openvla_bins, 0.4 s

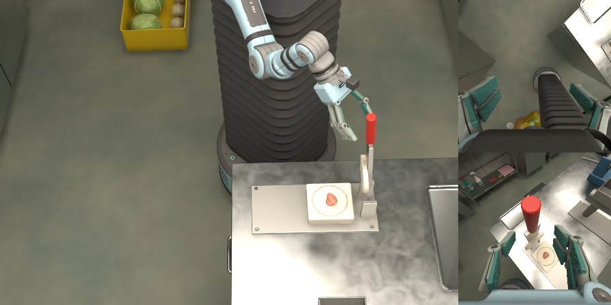R 318 -69 1686, 54 76 36, -69 64 -33, 70. L 671 -446 1857, 6 56 83, -71 61 -36, 120. Camera 1760, -6 -56 -83

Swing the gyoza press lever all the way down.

148 138 114 119 134 117 149 128 128 128 128 128 128 255
